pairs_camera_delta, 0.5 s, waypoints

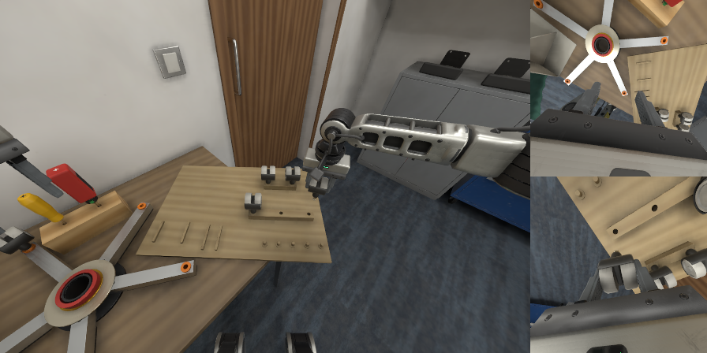R 161 29 539, 2 66 75, -95 -23 22, 49. L -362 46 265, 1 70 71, 40 -66 64, 62. Base. Head 0 46. Camera 529, 0 -69 -72

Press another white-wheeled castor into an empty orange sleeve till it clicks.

R: position x=+18 y=-21 z=+10 rotation rx=+4.5 ry=+11.9 rz=+9.2 grip=-10 | L: position x=+0 y=+0 z=+0 | base forward=+0 left=+0 turn_left=+0.0
